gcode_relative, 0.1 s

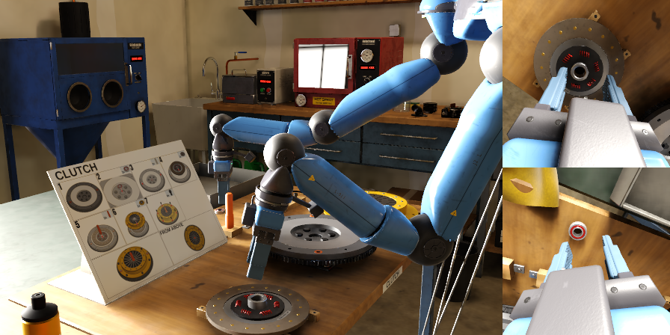R 671 -405 868, 0 0 -100, 0 -100 0, 50. L 540 248 926, 25 2 -97, 7 -100 0, 58. Base. Camera 488 1207 1343, 6 -97 -23, -100 -6 -1

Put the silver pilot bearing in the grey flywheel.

T1 G91 G1 X3.9 Y5.4 Z2.4 A0.0 B0.1 C0.5 S50.2
